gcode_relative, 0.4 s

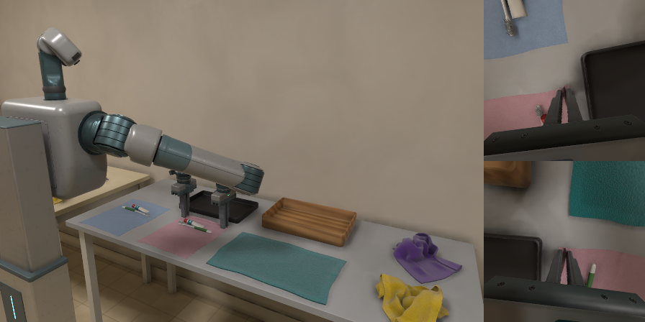R 575 -305 813, 0 0 -100, -100 7 0, 11. L 581 -81 813, 0 1 -100, 100 -6 0, 11. Base. Camera -642 -1046 1532, 85 45 -28, 47 -88 1

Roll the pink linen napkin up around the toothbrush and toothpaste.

T1 G91 G1 X-3.7 Y-0.3 Z0.0 A0.0 B0.0 C0.1 S3.9
T2 G91 G1 X-3.5 Y-0.3 Z0.0 A0.0 B-0.1 C0.0 S3.7
